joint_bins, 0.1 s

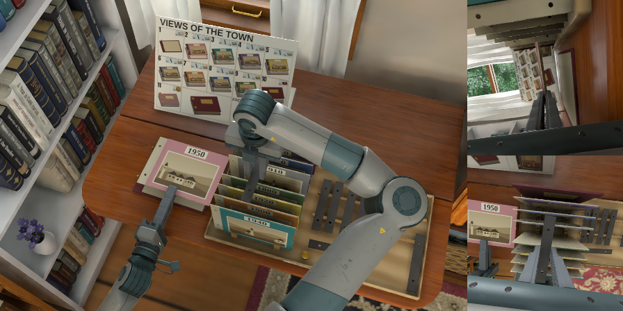R joints 99 67 -77 112 -78 108 86, 509 -396 223, -1 -1 -100, -63 -77 1, 23. L joints 20 2 -53 108 -23 -37 -54, 609 -184 64, 80 -60 0, 0 0 -100, 4. Torso joints 572. Base. Camera -27 -204 1305, 48 -12 -87, -32 -94 -4

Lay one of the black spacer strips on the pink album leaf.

131 118 120 123 128 123 133 0 128 128 128 128 128 128 128 0 128 128 128 128
